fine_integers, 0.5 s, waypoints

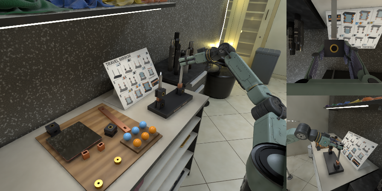R 737 -599 261, 90 -10 -42, 11 99 0, 49. Base. Camera 320 401 625, 51 -70 -50, -81 -59 1
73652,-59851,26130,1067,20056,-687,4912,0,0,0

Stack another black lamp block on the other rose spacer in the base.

73654,-59808,18869,1063,20062,-678,3732,22,12,0
